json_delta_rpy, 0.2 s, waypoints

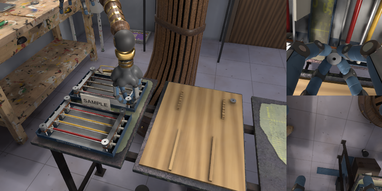R 462 -353 236, 0 0 -100, 0 100 0, 195, tips 0 -110 179, 109 0 179, 0 109 179, -109 0 179. L 627 400 67, 0 0 -100, -1 -100 0, 22, tips 0 20 178, 21 0 179, -1 -21 178, -20 0 178. Camera 1049 1027 730, -48 -59 -65, -77 63 -1

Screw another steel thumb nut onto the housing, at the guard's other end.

{"right": {"position": {"x": 0.1, "y": 0.1, "z": 0.1}}, "left": {"position": {"x": 0.0, "y": -0.1, "z": 0.5}, "rotation": {"roll": 0.1, "pitch": 0.1, "yaw": -25.6}, "grip": 0.03, "thumb": {"thumb_x": 0.0, "thumb_y": -10.4, "thumb_z": -6.1}, "index": {"index_x": -18.0, "index_y": 3.1, "index_z": -10.0}, "middle": {"middle_x": 2.6, "middle_y": 15.1, "middle_z": -8.1}, "ring": {"ring_x": 16.9, "ring_y": -3.4, "ring_z": -9.0}}}
